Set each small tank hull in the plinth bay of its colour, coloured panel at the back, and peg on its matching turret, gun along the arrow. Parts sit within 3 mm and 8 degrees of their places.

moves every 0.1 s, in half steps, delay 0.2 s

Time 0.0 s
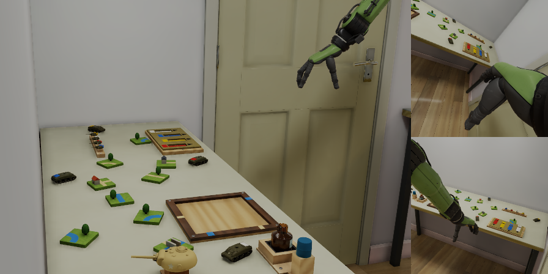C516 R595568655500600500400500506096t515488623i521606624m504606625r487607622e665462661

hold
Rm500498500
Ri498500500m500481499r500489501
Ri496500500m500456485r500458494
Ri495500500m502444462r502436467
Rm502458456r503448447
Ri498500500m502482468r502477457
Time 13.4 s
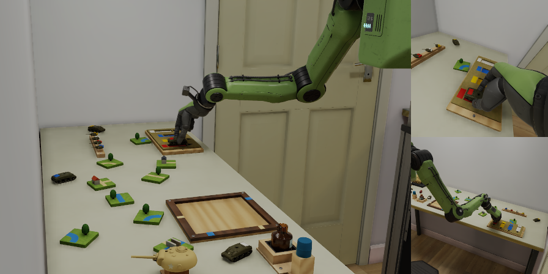C516 R480608625468594491469499595012t515528624i515565625m506545563r490542556e578561616

R500504500500500500500
R501504499
R500504497
R499502499500500500500
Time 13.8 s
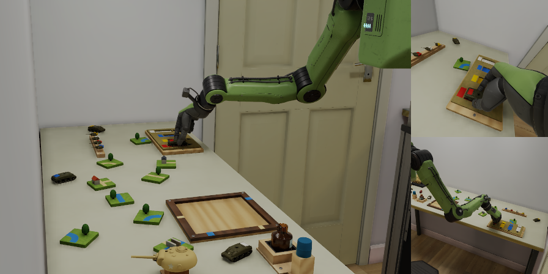C516 R480610625468594490469499595012t515528624i515565625m506545563r490542556e578562616

R499502501
hold
hold
Rt501505499i501496499
Rt499500500i500499500
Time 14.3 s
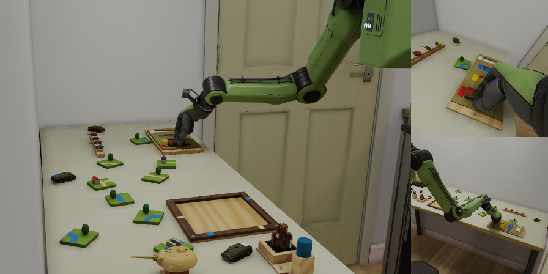C516 R480610624468594490469500595012t515528624i515565625m506545563r490542556e578562615

Rt500498500i500501500
Rt500497500i500502500
Rt500495500i500503500
Rt500492500i500505500m500499503r500499502
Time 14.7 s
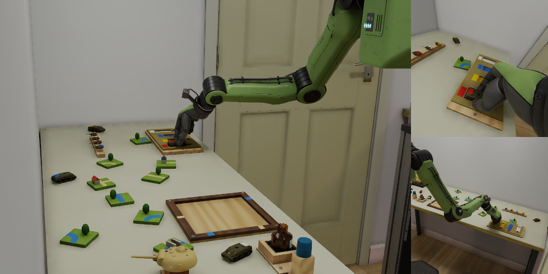C516 R480610624468594490469500595013t515528624i515568626m506545563r490542556e578562615

Rt500492500m500499506r500499505
Rt499493500i500504500r500498506
Rt499495500m500500506r500499506
Ri500502500m500500506r500499505
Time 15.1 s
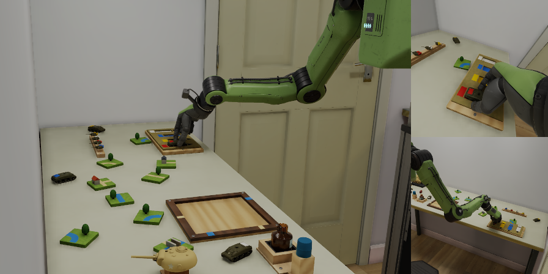C516 R480610624468594490469500595021t516522624i515572625m506543567r490541559e578562615

R500496500
R500490500t500502500i500498499m500500503
R499480499501500501500t500508499i500492499m500500499r500501499
R499470499503498503500t501511499i501490499m500500497r500500497
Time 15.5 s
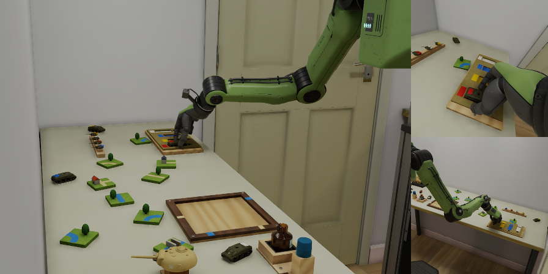C516 R480610624468594490469500595025t515518624i515574625m506543573r490540565e578562615

R500470500506490506500t500501500i500500501m500500501r500500501
R504482498509480505500t500496501i500505501
R510488498511472505500m500500502
R511486497512468508500m500501501
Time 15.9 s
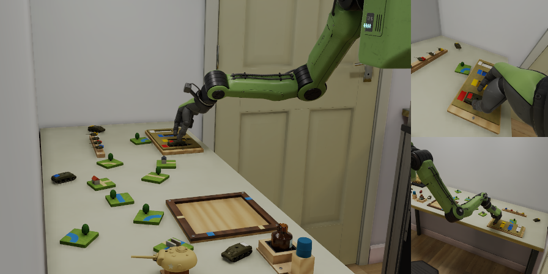C516 R480605624466594492464495593015t515526624i516568625m506543572r490540565e579560618

R511482497513466510500
R513484495513464510500
R515486493513462507500
R517490491511464505500
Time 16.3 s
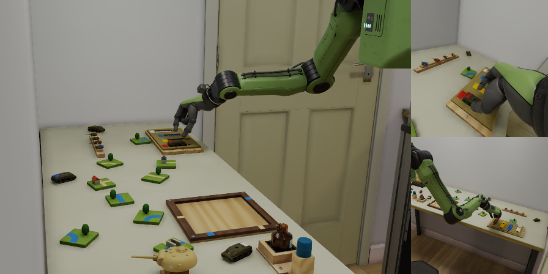C516 R482601624462592492444484581022t515521624i515573626m506544574r490540566e586556625

R520494491511464505500
R521496492511462503500
R521498492511462503500
R522498491510462501500
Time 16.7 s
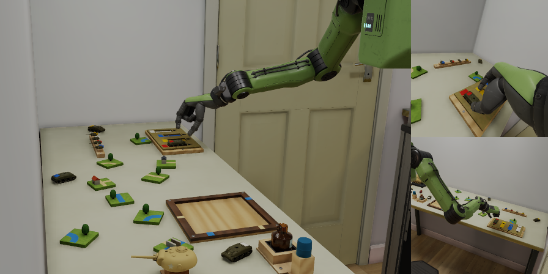C516 R486599622461592490425475562022t515521624i515573626m506544574r490540566e592548633

R522500491508462500500
R522500491507462498500
R524500492507462498500
R525498491507460496500
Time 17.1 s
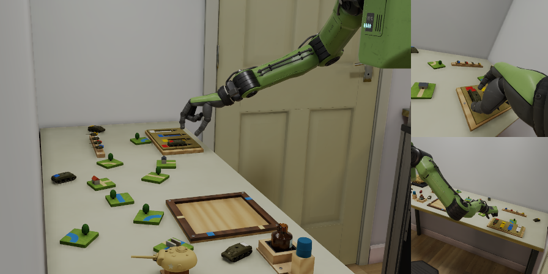C516 R491599620464592486411471536022t515521624i515573626m506544574r490540566e595537641

R525498491507460496500
R525498491506462494500
R525498491506462494500
R525498491506462494500
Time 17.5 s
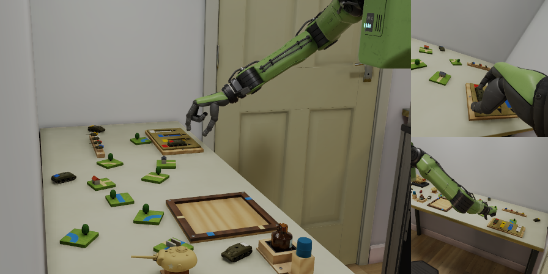C516 R496599618471594482404472508022t515521624i515573626m506544574r490540566e593525647

R527498492506462494500
R528500494504462493500
R531500494503462491500
R534500493503462491500
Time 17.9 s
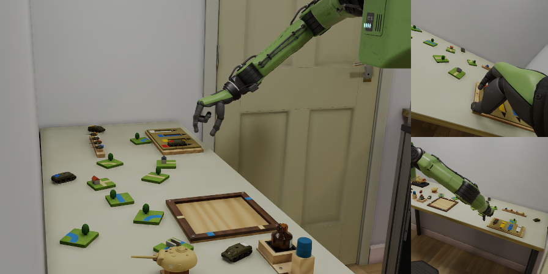C516 R502599616481596479405477479022t515521624i515573626m506544574r490540566e588514649

R537500496505462491500
R540502496504462490500
R542506499504462490500
R547508500504464490500
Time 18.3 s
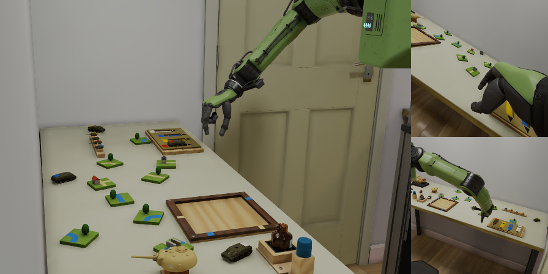C516 R510599615493597478413483453022t515521624i515573626m506544574r490540566e582505650

R545510502504466490500
R542510502503472491500
R535510503501478493500
R527508504503484494500
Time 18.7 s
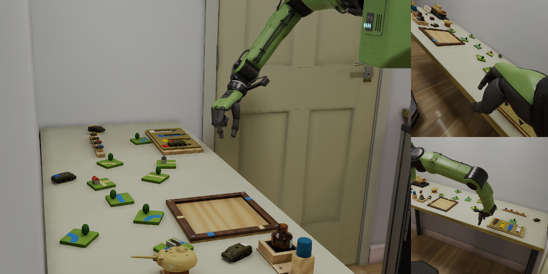C516 R520601615505598480427490432022t515521624i515573626m506544574r490540566e575499649

R516504501
R506500500501496499500
R503500500
hold
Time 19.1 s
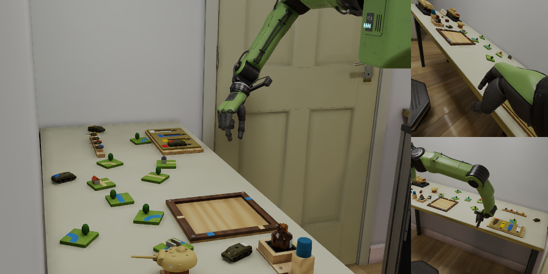C516 R525603616510598482434493425022t515521624i515573626m506544574r490540566e572497649

hold
B503500504
B513500519
R497500497 B525501538
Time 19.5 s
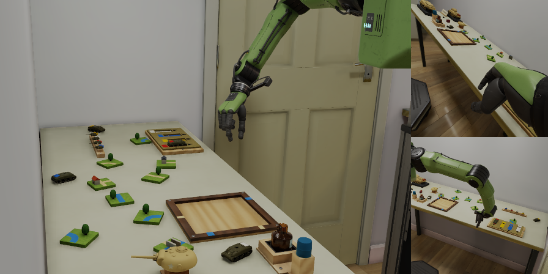C516 R525603616510598482435493425022t515521624i515573626m506544574r490540566e572497649

B534502554
R490502493 B537502557
B534502550
B524501535
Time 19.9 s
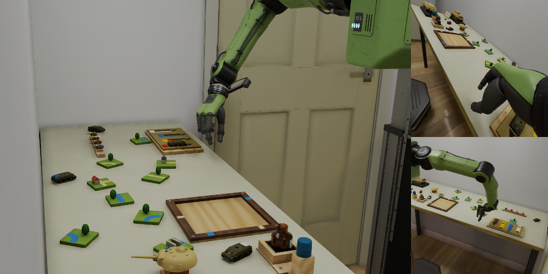C516 R505603601512598483444493418022t515521624i515573626m506544574r490540566e553497641

B511500516
B502500507
R506498506 B499500512
B499500524
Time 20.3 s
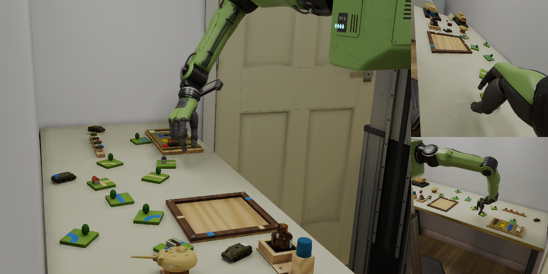C516 R490603588514598485451494413022t515521624i515573626m506544574r490540566e530497630

B500500536
B500500546
R500498497 B500500554
R501498499 B500500561
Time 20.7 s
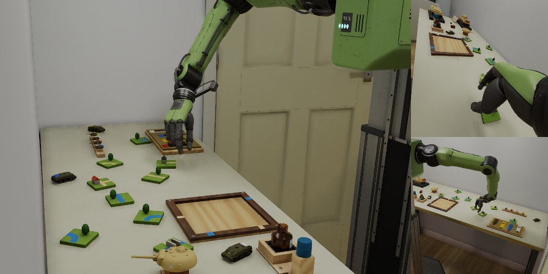C516 R486603579515598486458493409022t515521624i515573626m506544574r490540566e524497626

B500500568
B500500573
B500500578
B500500581
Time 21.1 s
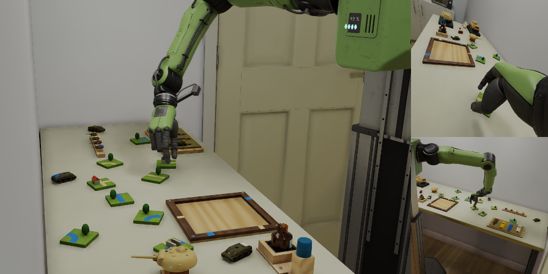C516 R478603556517598489476493403022t515521624i515573626m506544574r490540566e507497610

R501498499 B500500582
B500500582
B500500581
B500500578
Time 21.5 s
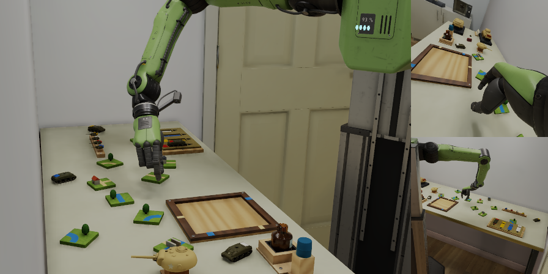C516 R473603525520598493500493400022t515521624i515573626m506544574r490540566e489497585

B500500573
B500500568
B500500562
B500500554
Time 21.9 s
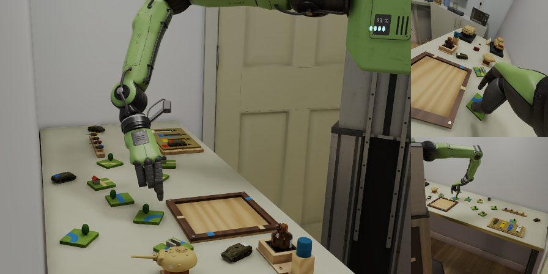C516 R476603496521598498522493403022t515521624i515573626m506544574r490540566e478497557

B500500545
R500500503 B500500535
B500500525
B500500515
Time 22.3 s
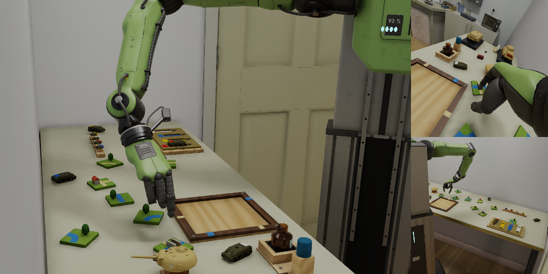C516 R482603476521598501537493407022t515521624i515573626m506544574r490540566e475497535

R499500501 B500500508
B496500512
B489500527
R503498500 B481499544
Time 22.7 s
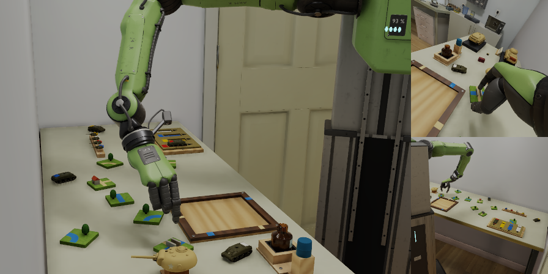C516 R484603472520598502541493409022t515521624i515573626m506544574r490540566e474497529

B476499557
B473499566
B471498570
R501500499 B471498570
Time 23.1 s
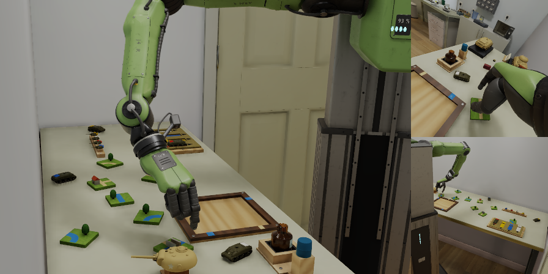C516 R494603464520598505553493415022t515521624i515573626m506544574r490540566e476497521

B474499562
R500500500 B479499551
B484499539
B491500523
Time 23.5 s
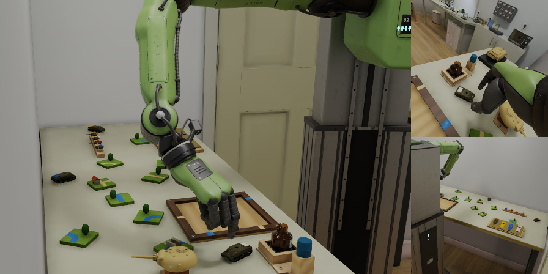C516 R510603455519598509568493427022t515521624i515573626m506544574r490540566e481497507

R499502499
R497502500
hold
hold
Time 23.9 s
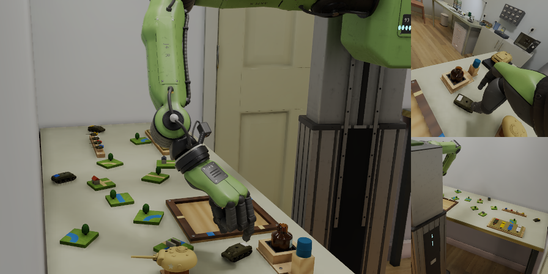C516 R514603453518598510572493431022t515521624i515573626m506544574r490540566e483497502

hold
hold
hold
R504504504500498503500
R507510510499496507500
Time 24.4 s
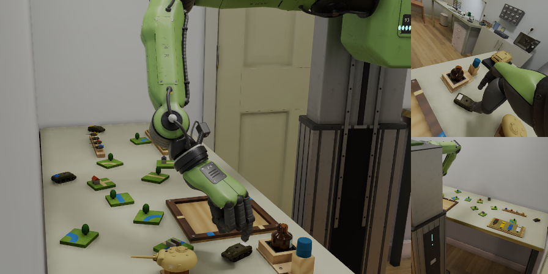C516 R514603453518598509572493431022t515521624i515573626m506544574r490540566e483497502

R512518514496496510500
R513522515492496514500
R515526517489500517500
R512526514486504517500
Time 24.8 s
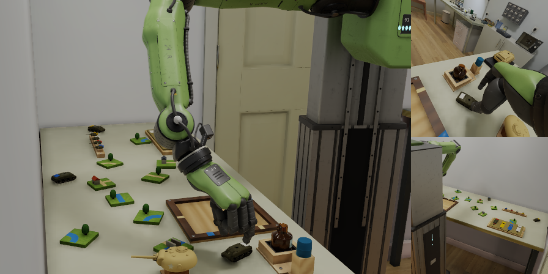C516 R515605455514599509574496433022t515521624i515573626m506544574r490540566e483497502

R507520510486506517500
R506514506489506514500
R503508503493506510500
R501506501493504507500
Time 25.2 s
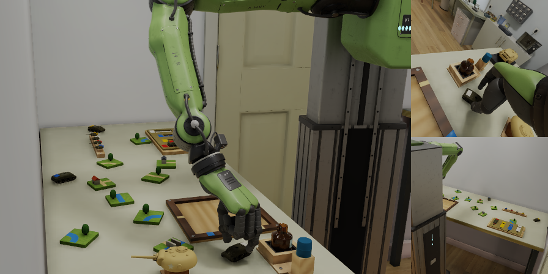C516 R517610457501600500573499432022t515521624i515573626m506544574r490540566e482501507

R501508501489508512500
R503510503486510515500
R503508503488508510500
R501506501492504506500
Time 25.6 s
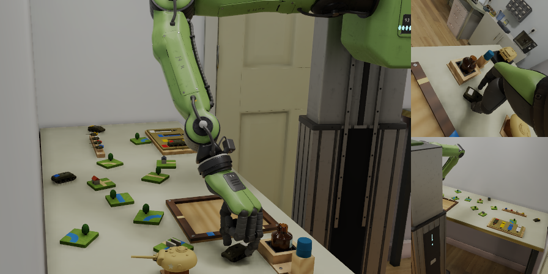C516 R517612457493600494570500428022t515521624i515573626m506544574r490540566e482504513

hold
hold
hold
Rt500506500i500495500
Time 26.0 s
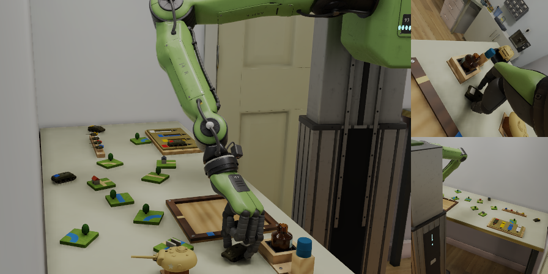C516 R517613458487598488567499426022t515521624i515573626m506544574r490540566e482509519

R501500501
Ri500494500
Rt500505500i500494500
Ri500494500
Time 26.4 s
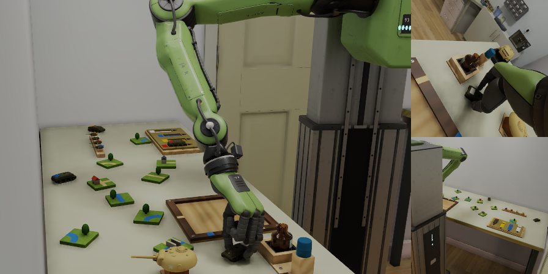C516 R517613458487598488567499426016t515525624i516569626m506544574r490540566e482509519

Rt500501499i500498499
Rt500505498i500494498m500500499r500500499
Rt501509497i501491497m500500497r500500497
hold
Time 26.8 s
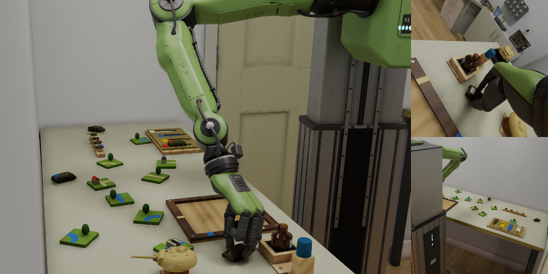C516 R517613458487598488567499426013t515527624i515566626m506544574r490540566e482509519

Rm500500497r500500497
Rm500500497r500500497
Rm500500497
Rm500500497r500500497
R500498500501500501500
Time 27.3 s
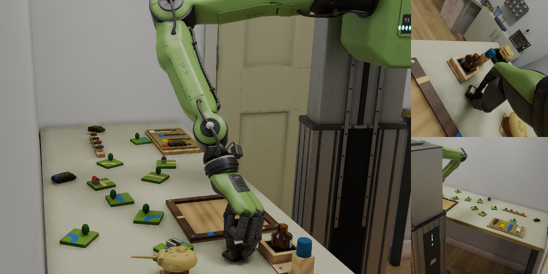C516 R517613458487598488567499426012t515528624i515565625m507544570r490540562e482509519

R501496499504500501500m500500497r500501497
R501494499506500503500
R501492499509500505500
R503490497510502512500i501491498m500500497r500501498
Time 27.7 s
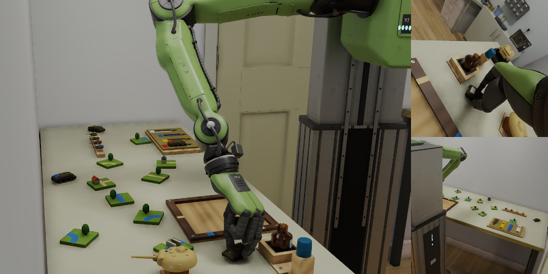C516 R517613458487599489567501426012t515528624i515565625m507544567r490540559e482508518

R504488498506506520500
R506484494501514523500
R505476489493522519500t500508499m500501499r500501499
R502470480489528514500
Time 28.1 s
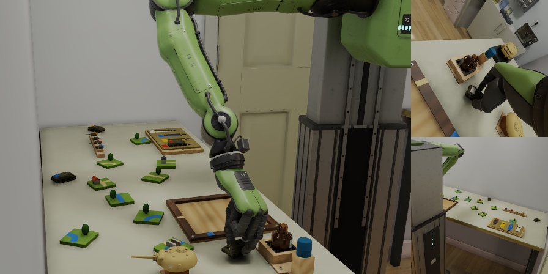C516 R517611457478598495565511425012t515528624i515565625m507544564r490542556e482502510

R496464472485532510500
R492462465483532509500
R486462459483532506500
R478464457482534505500
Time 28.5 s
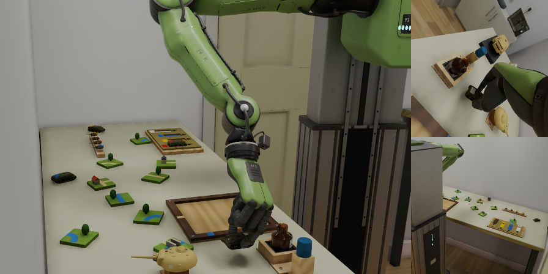C516 R517605453466594494548512413013t515528624i515565625m507545563r490543556e482503511

R469466457480534503500
R464472460480534503500
R457476462482534502500
R455480463483534500500
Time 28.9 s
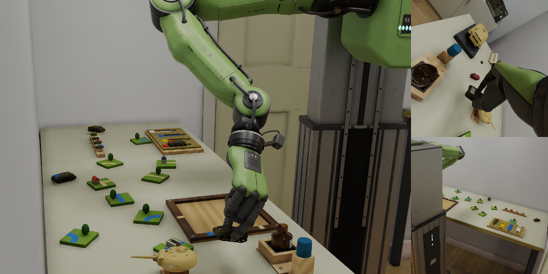C516 R512597444461592491524501403013t515528624i515565625m507545563r490543555e482507513

R452482463483534500500
R450486466483536500500
R448490467484536499500
R450492472486536498500
